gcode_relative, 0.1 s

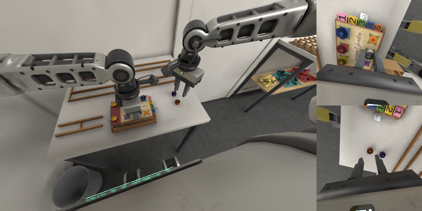R 376 -203 873, 0 0 -100, 89 46 0, 34. L 341 -1 846, 0 0 -100, -100 3 0, 23. Base. Head -17 55. Camera 109 -21 1206, 55 -17 -82, -29 -96 0

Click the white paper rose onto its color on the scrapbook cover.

T2 G91 G1 X0.3 Y0.0 Z-1.2 A0.0 B0.0 C0.0 S0.0
